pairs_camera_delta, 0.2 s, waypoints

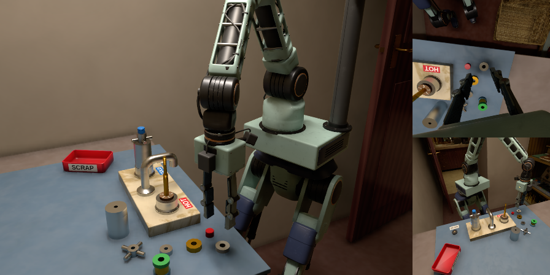R 29 172 820, 1 92 39, 74 26 -63, 51. Base. Camera 581, 0 -92 -39

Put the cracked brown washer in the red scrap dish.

position x=-19 y=-50 z=-2 rotation rx=+0.2 ry=+0.1 rz=-0.2 grip=+1
